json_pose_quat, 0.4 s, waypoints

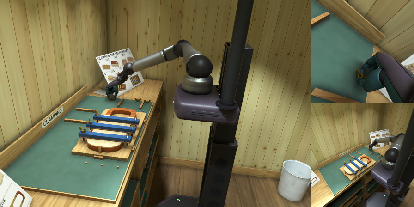R 577 -330 31, 0 0 -100, 99 -11 0, 3, tips 15 34 123, 17 60 125, 6 44 64, -10 41 57, -21 41 52. Base. Camera 125 1067 647, 11 -91 -41, -99 -14 5
{"arm": {"position": [0.577, -0.330, 0.031], "rotation": [0.001, 0.744, 0.668, -0.002], "gripper": 0.003, "thumb": [0.015, 0.034, 0.123], "index": [0.017, 0.060, 0.125], "middle": [0.006, 0.044, 0.064], "ring": [-0.010, 0.041, 0.057], "little": [-0.021, 0.041, 0.052]}, "base": [0.000, 0.000, 0.000]}

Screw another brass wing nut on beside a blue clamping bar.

{"arm": {"position": [0.574, -0.322, 0.045], "rotation": [0.000, 0.746, 0.666, -0.002], "gripper": 0.000, "thumb": [0.016, 0.048, 0.119], "index": [0.018, 0.045, 0.119], "middle": [0.006, 0.045, 0.063], "ring": [-0.011, 0.043, 0.056]}}
